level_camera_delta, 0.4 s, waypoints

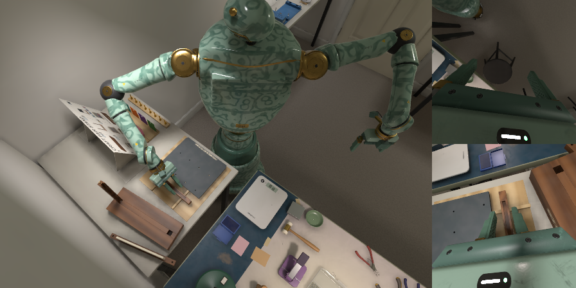R -182 1083 396, 52 74 -42, -63 0 -77, 33. L 640 940 521, 0 100 0, 100 0 -3, 110. Base. Camera 1156, 0 87 50, 100 0 0

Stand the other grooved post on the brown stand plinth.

R499545499499501500500 L500500500
